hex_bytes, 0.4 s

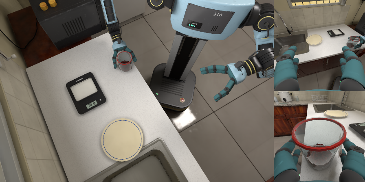R -73 946 556, 32 38 -87, -94 0 -35, 108, tips 19 -62 131, 19 62 131, -19 62 131, -19 -62 131. L 303 697 308, -86 44 -26, -27 5 96, 112, tips 19 66 131, 19 -66 131, -19 -66 131, -19 66 131. Camera 1895, 0 93 37, 100 0 0

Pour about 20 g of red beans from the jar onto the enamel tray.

7FA7FC8038008008001E880083F8048007B98028007B9802800847802800800800800800800000800800800800800800800800800800800800
